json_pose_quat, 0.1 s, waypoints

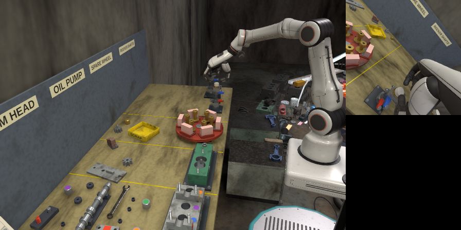R 614 -313 180, 4 -16 -99, 97 26 0, 17, tips 25 40 154, 24 95 156, 9 62 96, -14 58 83, -32 58 75. Camera 247 1145 737, 37 -81 -46, -92 -39 -4
{"arm": {"position": [0.614, -0.313, 0.180], "rotation": [0.064, 0.606, 0.791, -0.049], "gripper": 0.017, "thumb": [0.025, 0.040, 0.154], "index": [0.024, 0.095, 0.156], "middle": [0.009, 0.062, 0.096], "ring": [-0.014, 0.058, 0.083], "little": [-0.032, 0.058, 0.075]}}

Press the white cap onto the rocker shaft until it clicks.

{"arm": {"position": [0.613, -0.313, 0.182], "rotation": [0.063, 0.606, 0.792, -0.047], "gripper": 0.018, "thumb": [0.025, 0.039, 0.155], "index": [0.024, 0.094, 0.156], "middle": [0.009, 0.062, 0.104], "ring": [-0.014, 0.057, 0.092], "little": [-0.031, 0.057, 0.079]}}
